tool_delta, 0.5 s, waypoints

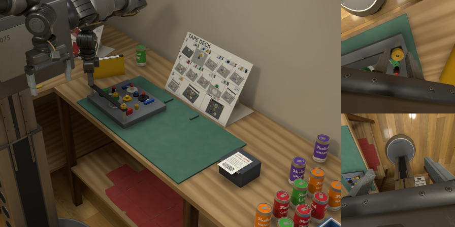R -361 801 1311, 0 100 0, -72 0 -70, 110. L -369 1214 2012, 0 100 0, -10 0 100, 34. Base. Camera 1335, 0 57 82, 100 0 0

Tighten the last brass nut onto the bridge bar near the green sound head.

R500500500 L501499500500500514466 B500500500
